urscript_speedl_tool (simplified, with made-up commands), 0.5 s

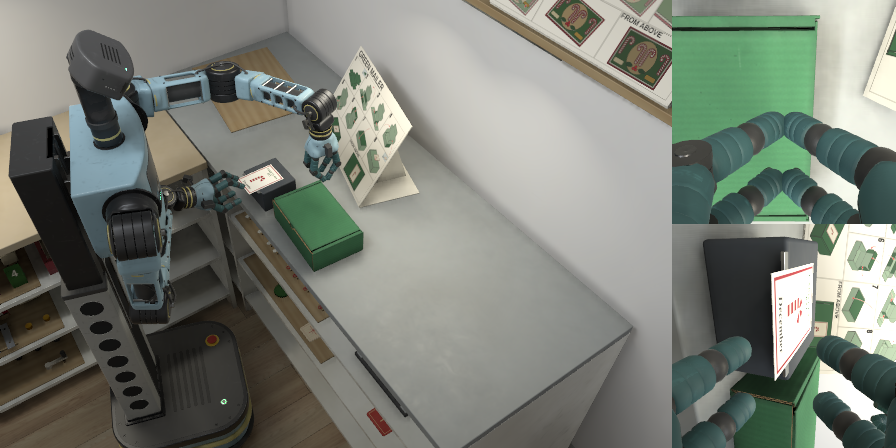R -313 1301 1346, 79 33 52, 28 -94 18, 35, tips 19 -25 131, 19 26 131, -19 25 131, -19 -25 131. L -63 1216 1321, 0 100 -1, 87 0 49, 0, tips 19 6 131, 19 -6 132, -19 -7 131, -19 6 131. Base. Camera 1394, -2 73 68, 100 2 0

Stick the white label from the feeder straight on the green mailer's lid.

right: speedl(in_tool([0.021, 0.000, 0.062, 0.00, 0.00, 0.00]), a=5)
right: rq_move(176)
right: set_thumb([0.000, 0.000, 0.000])
right: set_index([0.000, 0.000, 0.000])
right: set_middle([0.000, 0.000, 0.000])
right: set_ring([0.000, 0.000, 0.000])
left: speedl(in_tool([0.001, 0.000, 0.000, 0.00, 0.00, 0.00]), a=5)
left: rq_move(255)
left: set_thumb([0.000, 0.000, 0.000])
left: set_index([0.000, -0.002, -0.001])
left: set_middle([0.000, 0.000, 0.000])
left: set_ring([0.000, 0.000, 0.000])
set_base([0.000, 0.000, 0.000])
